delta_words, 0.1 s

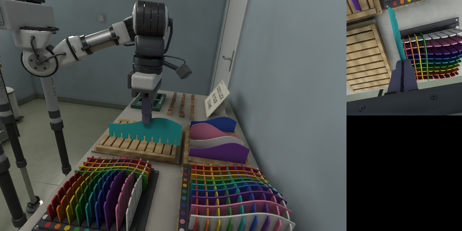R -47 218 431, 0 100 0, -10 0 -99, 2. Base. Camera 397, 4 43 90, 100 -10 0

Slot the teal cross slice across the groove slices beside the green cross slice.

R left 45 near 42 tipaway 0 close 2 B500500500
